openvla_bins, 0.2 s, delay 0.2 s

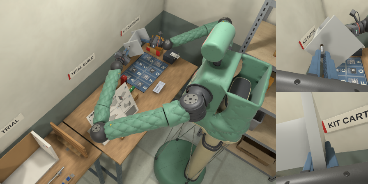R 41 -438 2028, -95 -26 17, 30 -66 69, 16. L -84 -309 1835, 31 -66 69, 78 59 21, 8. Base. Camera 2596, 4 -59 -81

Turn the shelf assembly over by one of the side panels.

128 128 128 128 128 128 0 129 126 131 128 128 128 0 128 128 128
